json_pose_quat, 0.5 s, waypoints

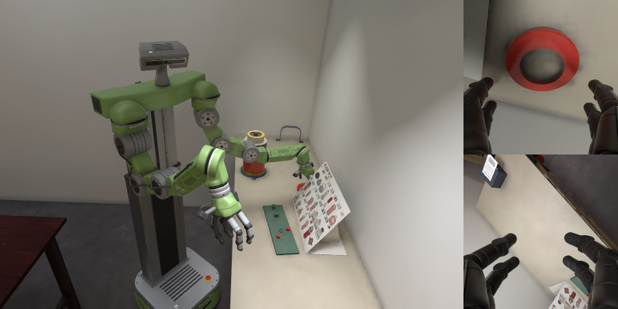R 640 -223 427, 41 -2 -91, -91 7 -41, 64, tips 19 -40 146, 18 40 146, -18 40 146, -18 -40 146. L 429 725 59, 17 37 -91, -91 41 0, 126, tips 19 73 147, 18 -73 147, -18 -73 147, -18 73 147. Base. Camera 1053 -722 1086, -57 66 -49, 75 67 2
{"right": {"position": [0.640, -0.223, 0.427], "rotation": [0.146, -0.667, 0.716, -0.147], "gripper": 0.064, "thumb": [0.019, -0.040, 0.146], "index": [0.018, 0.040, 0.146], "middle": [-0.018, 0.040, 0.146], "ring": [-0.018, -0.040, 0.146]}, "left": {"position": [0.429, 0.725, 0.059], "rotation": [0.175, -0.532, 0.820, 0.114], "gripper": 0.126, "thumb": [0.019, 0.073, 0.147], "index": [0.018, -0.073, 0.147], "middle": [-0.018, -0.073, 0.147], "ring": [-0.018, 0.073, 0.147]}, "base": [0.000, 0.000, 0.000]}

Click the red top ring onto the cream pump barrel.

{"right": {"rotation": [0.146, -0.667, 0.716, -0.146], "ring": [-0.018, -0.041, 0.146]}, "left": {"position": [0.428, 0.724, 0.023], "middle": [-0.018, -0.073, 0.146], "ring": [-0.018, 0.073, 0.146]}}
